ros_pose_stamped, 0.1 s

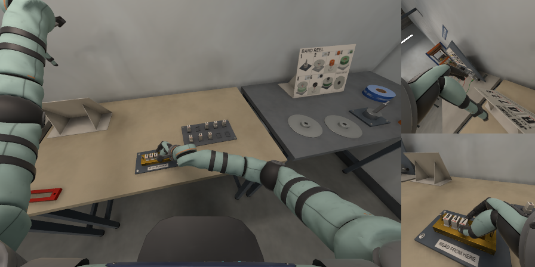R 416 199 903, -13 68 -72, 98 21 2, 6, tips 13 27 104, 13 53 105, 5 38 53. L 614 580 1231, 19 29 -94, -6 -95 -31, 81, tips 13 10 103, 18 -89 104, 3 -89 105. Base. Head 0 47. Camera 108 2 1428, 64 0 -77, 0 -100 0
right_pose: {position: {x: 0.4160, y: 0.1986, z: 0.9030}, orientation: {x: -0.581, y: -0.722, z: -0.244, w: 0.286}}
right_gripper: {position: 0.0059}
right_thumb: {thumb_x: 0.0130, thumb_y: 0.0266, thumb_z: 0.1044}
right_index: {index_x: 0.0128, index_y: 0.0525, index_z: 0.1053}
right_middle: {middle_x: 0.0053, middle_y: 0.0378, middle_z: 0.0527}
left_pose: {position: {x: 0.6142, y: 0.5805, z: 1.2307}, orientation: {x: -0.984, y: 0.042, z: -0.089, w: 0.152}}
left_gripper: {position: 0.0806}
left_thumb: {thumb_x: 0.0127, thumb_y: 0.0103, thumb_z: 0.1033}
left_index: {index_x: 0.0178, index_y: -0.0890, index_z: 0.1043}
left_middle: {middle_x: 0.0034, middle_y: -0.0895, middle_z: 0.1053}
base: {forward: 0.0000, left: 0.0000, turn_left: 0.000}
head: {pan: 0.002, tilt: 0.812}

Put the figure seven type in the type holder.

right_pose: {position: {x: 0.4160, y: 0.1986, z: 0.9013}, orientation: {x: -0.581, y: -0.722, z: -0.244, w: 0.286}}
right_gripper: {position: 0.0068}
right_thumb: {thumb_x: 0.0131, thumb_y: 0.0256, thumb_z: 0.1043}
right_index: {index_x: 0.0128, index_y: 0.0534, index_z: 0.1052}
right_middle: {middle_x: 0.0053, middle_y: 0.0378, middle_z: 0.0526}
left_pose: {position: {x: 0.6144, y: 0.5804, z: 1.2307}, orientation: {x: -0.983, y: 0.042, z: -0.089, w: 0.152}}
left_thumb: {thumb_x: 0.0127, thumb_y: 0.0102, thumb_z: 0.1033}
